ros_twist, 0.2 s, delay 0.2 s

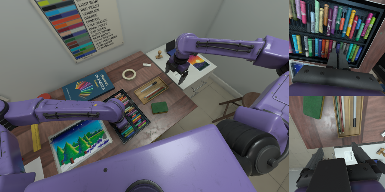R 450 -299 142, 0 0 -100, 93 37 0, 94. L 300 53 30, 1 0 -100, -93 -37 0, 9. Base. Head -17 61. Camera 113 -19 635, 47 -14 -87, -29 -96 0

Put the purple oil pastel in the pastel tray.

right_twist: {linear: {x: 0.000, y: 0.000, z: 0.000}, angular: {x: 0.00, y: 0.00, z: 0.00}}
right_gripper: {position: 0.094}
left_twist: {linear: {x: 0.009, y: 0.004, z: -0.001}, angular: {x: 0.00, y: 0.00, z: 0.00}}
left_gripper: {position: 0.006}
cmd_vel: {linear: {x: 0.000, y: 0.000}, angular: {z: 0.00}}
head: {pan: 0.00, tilt: 0.00}
